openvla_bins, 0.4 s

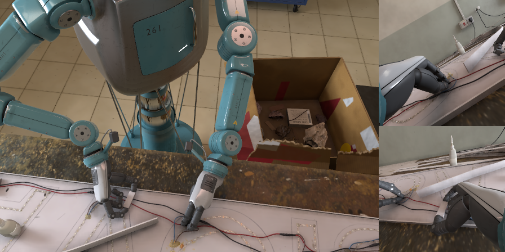R -152 202 829, 74 51 43, -31 83 -46, 27, tips 16 18 107, 17 76 107, 6 44 64. L -5 243 786, -36 84 40, 14 -38 92, 0, tips 15 -43 124, 22 -51 126, 4 -53 126. Camera 806, 1 -57 -82

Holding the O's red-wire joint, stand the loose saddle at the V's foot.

127 117 115 128 128 128 121 128 118 141 127 139 142 128 128 134 128 128 128 128 128 128 0 128 128 128 128 128 128 128 128 128
